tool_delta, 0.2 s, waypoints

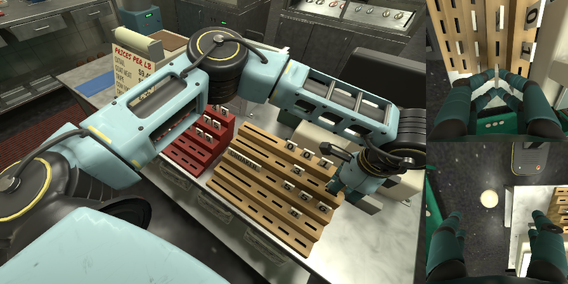R 531 260 -93, 0 100 0, -78 0 63, 112, tips 19 -66 131, 19 66 131, -19 66 131, -19 -66 131. L 311 428 217, 12 98 16, 61 -21 76, 0, tips 19 7 130, 19 -9 131, -19 -5 130, -19 6 130. Base. Head 39 50. Camera 599, 0 77 64, 100 0 0

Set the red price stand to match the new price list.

R500501500500500500500 L554486482500500500499t500488494i500519490m500516491r500484491 B500499500
